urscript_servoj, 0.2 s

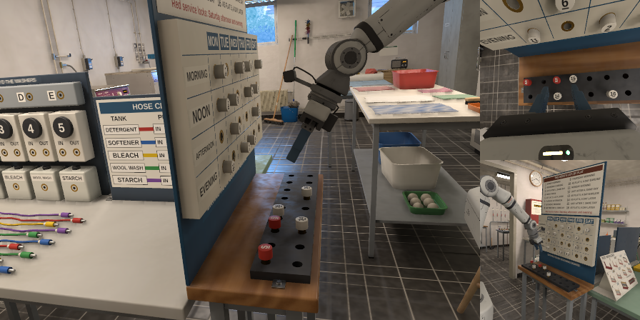R joints -21 11 115 1 24 13, 566 200 1038, 46 19 -87, 15 -98 -13, 44. Torso joints 462. Camera 400 917 1249, 36 -89 -28, -93 -36 -7
servoj([-0.3724, 0.1862, 2.0109, 0.0257, 0.4265, 0.2328])
rq_move(152)
set_torso([0.462])

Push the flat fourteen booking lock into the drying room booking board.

servoj([-0.4035, 0.2837, 1.9404, 0.0317, 0.5736, 0.2475])
